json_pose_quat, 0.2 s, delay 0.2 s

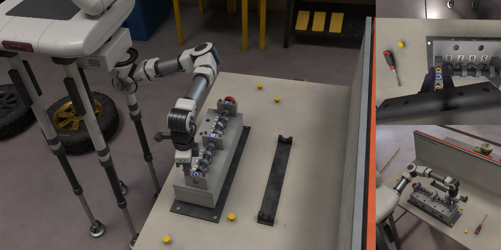R 616 -333 1016, -1 0 -100, -24 97 0, 17. Base. Camera 1005 -1088 1997, -32 66 -68, 93 34 -11
{"arm": {"position": [0.616, -0.333, 1.016], "rotation": [0.004, 0.123, -0.992, 0.000], "gripper": 0.017}, "base": [0.000, 0.000, 0.000]}

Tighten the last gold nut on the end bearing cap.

{"arm": {"position": [0.616, -0.332, 1.017], "rotation": [0.003, 0.398, -0.917, -0.003], "gripper": 0.000}}
